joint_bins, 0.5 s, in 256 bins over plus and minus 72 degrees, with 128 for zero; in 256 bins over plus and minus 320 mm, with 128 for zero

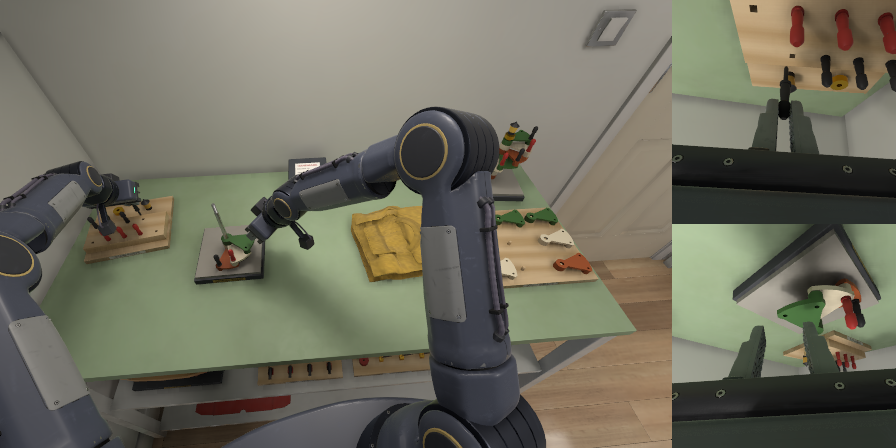R joints -13 49 7 93 -28 13 -6, 589 28 117, 44 41 -80, -69 73 0, 36. L joints 14 59 5 48 -19 35 -10, 770 336 120, 58 -3 -81, 5 100 0, 10. Torso joints 498. Base. Head -15 49. Camera 50 -20 728, 63 -17 -76, -27 -96 0

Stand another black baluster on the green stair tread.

153 121 136 119 130 174 99 84 102 97 104 193 120 97 158 2 128 128 128 128 128 128
